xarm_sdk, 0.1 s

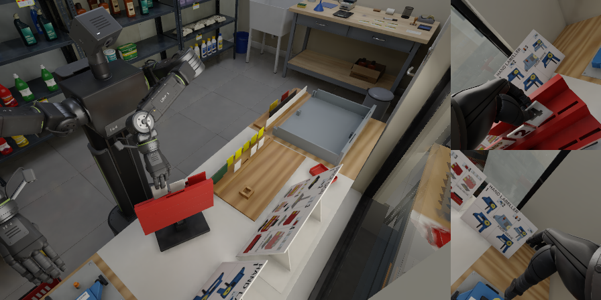R 551 -462 403, 0 0 -100, 100 0 0, 81, tips 13 -10 103, 18 89 104, 3 90 105, -11 90 102, -24 88 86. L 504 -150 287, 3 -2 -100, -95 32 -4, 0, tips 12 -32 104, 19 -45 105, 5 -44 105, -8 -36 47, -18 -35 43. Base. Camera 970 -412 937, -43 56 -70, 78 62 2
right.set_servo_cartesian([550.8, -462.1, 402.9, -179.9, 0.0, 90.0])
right.set_gripper_position(850)
right.move_thumb(12.5, -10.4, 103.3)
right.move_index(17.7, 89.0, 104.3)
right.move_middle(3.3, 89.6, 105.3)
right.move_ring(-10.5, 89.9, 102.2)
right.move_little(-23.7, 87.9, 85.7)
left.set_servo_cartesian([504.0, -150.2, 286.9, -177.8, -0.6, -108.6])
left.set_gripper_position(0)
left.move_thumb(12.3, -32.5, 104.4)
left.move_index(19.5, -45.1, 105.2)
left.move_middle(4.8, -44.5, 105.4)
left.move_ring(-8.2, -36.1, 47.3)
left.move_little(-18.4, -35.1, 42.8)
base.move(0.0, 0.0, 0.0)

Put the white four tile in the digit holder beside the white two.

right.set_servo_cartesian([550.8, -462.1, 402.9, -179.9, 0.1, 90.0])
left.set_servo_cartesian([503.5, -149.0, 285.5, -177.5, -0.3, -114.3])
left.set_gripper_position(3)
left.move_thumb(13.5, -42.0, 101.5)
left.move_index(18.5, -40.4, 103.4)
left.move_middle(4.5, -39.1, 102.8)
left.move_ring(-8.2, -36.2, 47.2)
left.move_little(-18.1, -35.1, 42.7)
